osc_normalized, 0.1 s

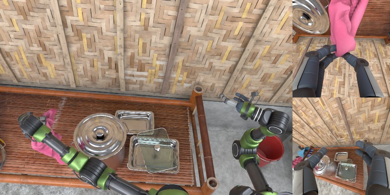R 565 -46 848, 83 38 -40, 27 -91 -31, 72, tips 0 -45 145, 12 44 147, -12 44 147. L 530 887 576, 59 -10 -80, 13 99 -3, 0, tips 0 1 145, 12 -14 144, -12 -10 148. Camera -176 384 1783, 60 -3 -80, 4 -100 7

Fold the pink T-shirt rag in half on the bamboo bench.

[0.001, 0.010, -0.015, -0.003, 0.018, -0.122, 0.08, 0.000, -0.009, 0.000, 0.000, 0.010, 0.000, 0.000, 0.016, 0.000, -0.003, -0.011, 0.048, -0.003, -0.025, -0.007, 1.00, 0.000, 0.000, 0.000, 0.000, 0.000, 0.000, 0.000, 0.000, 0.000]
